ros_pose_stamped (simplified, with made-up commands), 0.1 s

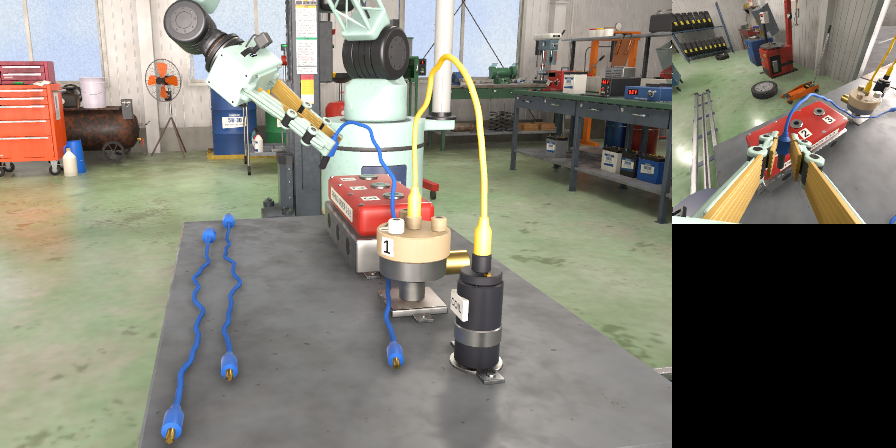R 573 -235 192, 37 70 -61, 79 -58 -19, 22. Camera 1737 -433 331, -95 18 -25, 19 98 -1
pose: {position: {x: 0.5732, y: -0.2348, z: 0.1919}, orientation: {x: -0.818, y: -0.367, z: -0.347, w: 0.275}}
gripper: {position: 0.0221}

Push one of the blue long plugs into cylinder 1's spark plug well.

pose: {position: {x: 0.5702, y: -0.2129, z: 0.1979}, orientation: {x: -0.770, y: -0.382, z: -0.412, w: 0.303}}
gripper: {position: 0.0009}
